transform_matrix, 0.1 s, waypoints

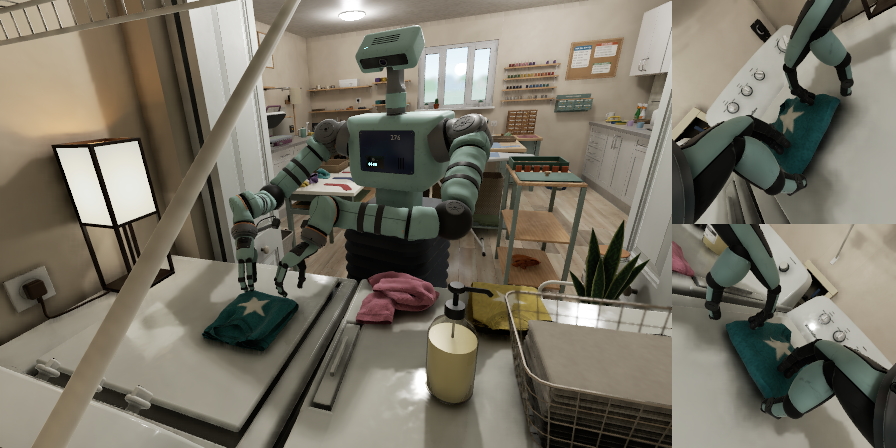R 564 -127 60, 9 12 -99, 79 59 14, 40, tips 12 13 105, 18 65 105, 3 66 105. L 532 -23 61, 14 -5 -99, -98 13 -14, 40, tips 12 -13 104, 18 -65 105, 3 -66 106. Base. Camera 1013 470 470, -76 -55 -35, -57 82 -6
right matrix: -0.601 0.794 0.088 0.564 0.798 0.591 0.117 -0.127 0.040 0.141 -0.989 0.060; gripper: 0.040; thumb: 0.012 0.013 0.105; index: 0.018 0.065 0.105; middle: 0.003 0.066 0.105
left matrix: -0.138 -0.981 0.137 0.532 -0.990 0.132 -0.054 -0.023 0.035 -0.143 -0.989 0.061; gripper: 0.040; thumb: 0.012 -0.013 0.104; index: 0.018 -0.065 0.105; middle: 0.003 -0.066 0.106
base: 0.000 0.000 0.000

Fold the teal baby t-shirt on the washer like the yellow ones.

right matrix: -0.601 0.796 0.077 0.564 0.798 0.591 0.116 -0.126 0.047 0.131 -0.990 0.045; middle: 0.004 0.066 0.105
left matrix: -0.139 -0.982 0.125 0.533 -0.990 0.133 -0.056 -0.024 0.038 -0.131 -0.991 0.046; thumb: 0.013 -0.013 0.105; index: 0.018 -0.066 0.106
base: 0.000 0.000 -0.001
